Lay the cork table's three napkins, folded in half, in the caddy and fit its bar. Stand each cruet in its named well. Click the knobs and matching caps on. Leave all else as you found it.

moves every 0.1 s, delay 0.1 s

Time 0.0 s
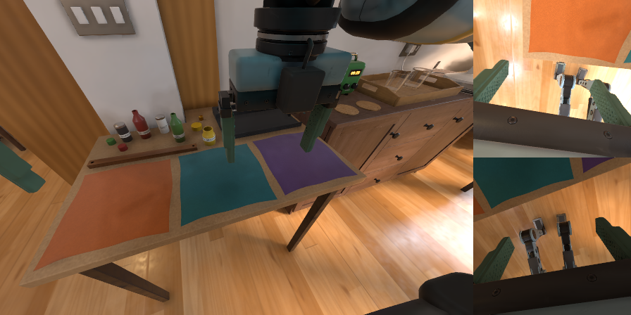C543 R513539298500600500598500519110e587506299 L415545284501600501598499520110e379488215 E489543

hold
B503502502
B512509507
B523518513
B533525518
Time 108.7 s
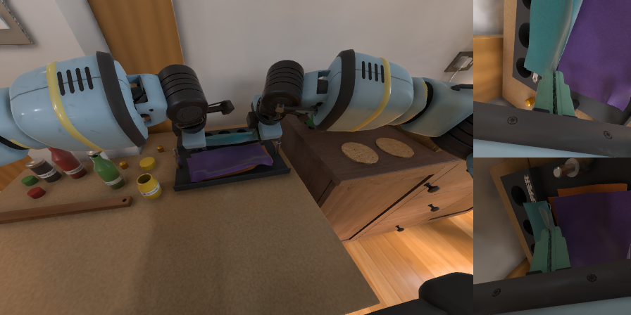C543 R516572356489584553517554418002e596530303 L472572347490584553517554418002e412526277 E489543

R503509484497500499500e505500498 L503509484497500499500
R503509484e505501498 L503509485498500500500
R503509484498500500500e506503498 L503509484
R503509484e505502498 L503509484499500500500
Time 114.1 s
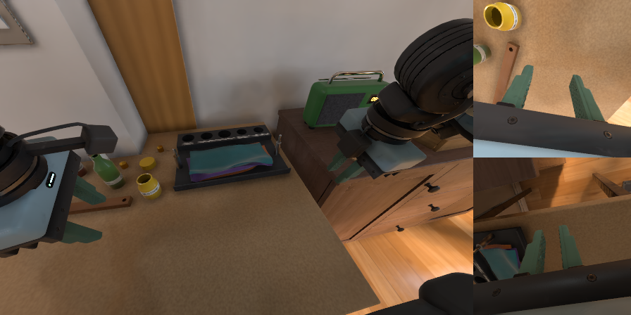C543 R555564308496598518520518404020e630528278 L442561281495598519536519409050e374522245 E489543

R523499491496500499500 L463500475496496499500
R523500491496500499500 L463500476496496499500e480510454
R521499492496501499500 L462500477496497498500
R520499492496501499500 L462501477495497498500
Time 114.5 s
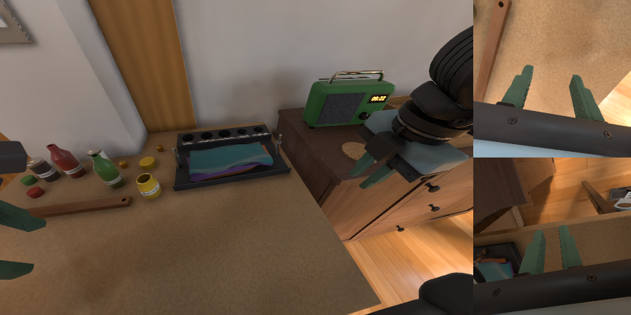C543 R565564304497599512520512403020e636530270 L426561271496599513542514410050e364526226 E489543

R519499493497500499500 L462501478496497499500
R519500493497500499500 L461500479496497500500
R518500493497500499500 L461500480496497499500
R516500494497500499500 L461500481497497499500
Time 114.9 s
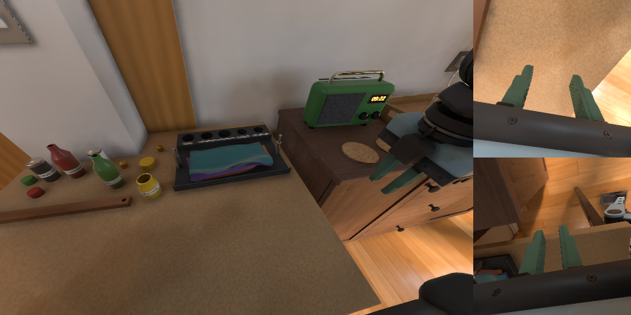C543 R574564301498600507520507402020e640532264 L409561261498600507545508411050e359533205 E489543

R515500495497500499500 L460500481497497499500
R513500495498500499500 L460500482497497500500
R512500495498500499500 L461500484497497500500
R509499496 L465500486498498500500
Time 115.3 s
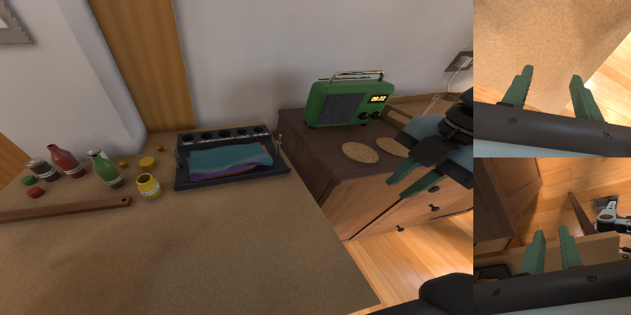C543 R581564298499600503520503402020e643534259 L392561253500600503549503413050e360538189 E489543

R507499498499500500500 L470501489498498500500
R505500499499500500500 L477500492
L485500495
R501500499 L493500498500500500500
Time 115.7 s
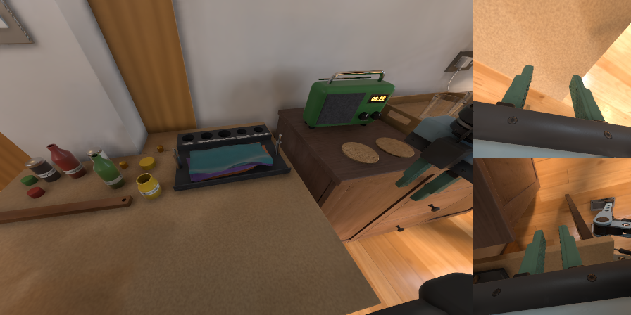C543 R584563297500600501520501402020e644535256 L379561248500600500552500414050e361540180 E489543

hold
R500500500 L500500500
hold
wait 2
B501501496
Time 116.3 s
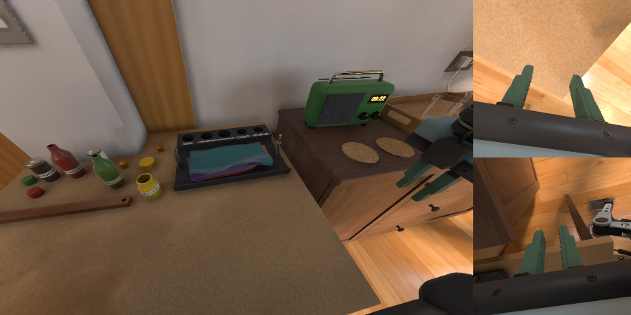C543 R584563297500600501520501402020e644535256 L377561247500600500552500414050e362540179 E489543

B504505484
B508509466
B513513450
B516515440
